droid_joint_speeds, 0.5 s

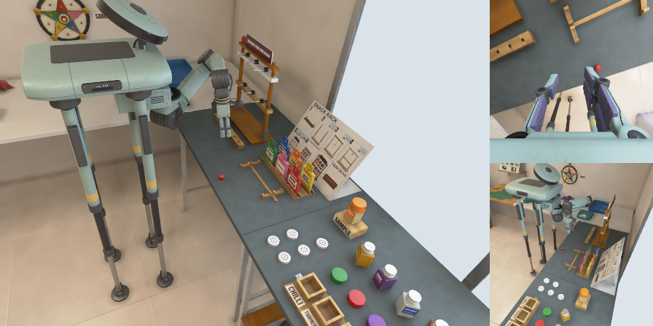R joints -40 110 51 138 55 100 -86, 444 -153 1010, 14 -1 -99, -37 -93 -5, 44. Torso joints 617. Base. Camera -60 -1222 1772, 39 68 -62, 90 -44 9

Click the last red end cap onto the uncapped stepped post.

[0.21, 0.02, 0.09, 0.03, 0.04, 0.00, 0.22, 0.63, 0.000, 0.000, 0.000, 0.000]
